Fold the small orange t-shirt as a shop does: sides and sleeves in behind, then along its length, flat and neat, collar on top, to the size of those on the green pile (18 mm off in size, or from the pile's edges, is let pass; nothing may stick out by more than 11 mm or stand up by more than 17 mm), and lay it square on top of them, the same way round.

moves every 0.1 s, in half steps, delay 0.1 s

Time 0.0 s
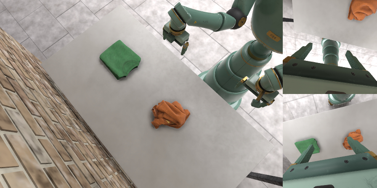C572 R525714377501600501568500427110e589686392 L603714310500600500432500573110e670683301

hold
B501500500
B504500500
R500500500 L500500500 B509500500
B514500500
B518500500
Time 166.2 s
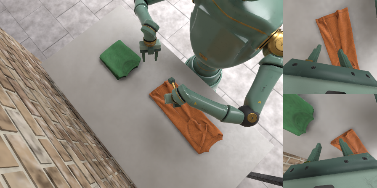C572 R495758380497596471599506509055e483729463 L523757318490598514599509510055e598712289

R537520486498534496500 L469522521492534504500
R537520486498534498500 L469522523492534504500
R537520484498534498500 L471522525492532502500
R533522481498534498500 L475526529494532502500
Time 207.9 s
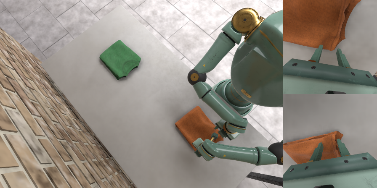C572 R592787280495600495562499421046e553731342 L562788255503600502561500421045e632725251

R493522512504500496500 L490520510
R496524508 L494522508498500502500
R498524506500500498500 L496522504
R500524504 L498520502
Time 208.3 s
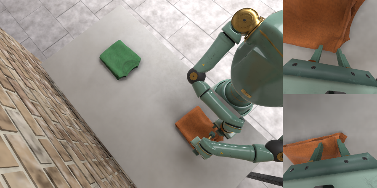C572 R591791282497600497562500421046e553733344 L560792257502600502561500421045e630726254

R500522502 L498518502
R500518500 L500514500
R500514500 L500510500
L502506500
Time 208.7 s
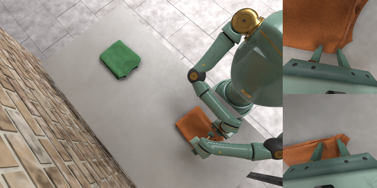C572 R590796282498600497562499421046e554735345 L559796257502600501561500421046e630727256

hold
hold
R500504502500500500494 L500502502500500500495
R500504504500500500490 L500502504500500500490
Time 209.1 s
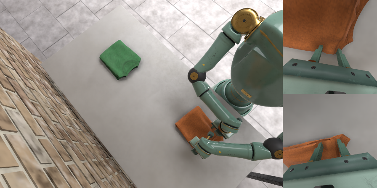C572 R590796282498600497562499421046e555735345 L559796257501600501561500421042e630727256

R498502506500500500490 L498504504
R498502506500502500490 L498504504500500500497
R496504506 L498502504
R496504506502500500500 L498502504500500500497
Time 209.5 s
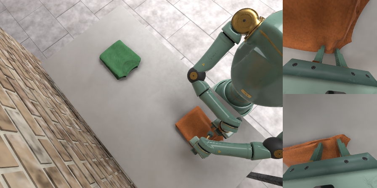C572 R590796283498600497561499421046e554735346 L559796258501600501561500421033e629727256

R496504506502500500490 L498502506
R498504506500500500490 L498502506500500500495
R498502506500500500500 L498502506
R498504506500500500495 L496502506500500500496
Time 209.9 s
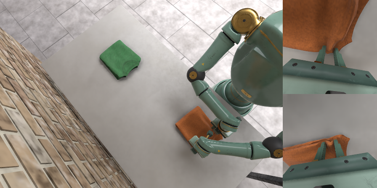C572 R590796284497600497561499421027e553735347 L558796259501600501561500421026e629727257

R496504506
R496504506502500500496 L498502504500500500496
R496504506 L498504504
R496504504500500500495 L498504506500500500495
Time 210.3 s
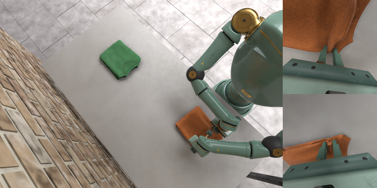C572 R589796284497600497561499421019e553736347 L558796259501600501561500421019e628727258

R496504506500500500500 L496502506
hold
R498504504 L498504504
hold
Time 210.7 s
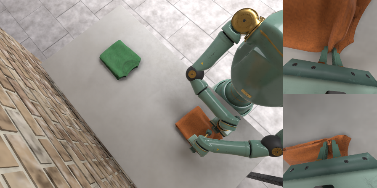C572 R589796285498600497561499421015e552736348 L557796260502600501561500421015e627727258

hold
R500502500502500500507 L500502500500498500507
R502502498502500500514 L502502498500498500514
R504502496 L504502494
R506502494500500500507 L506500494500500500507
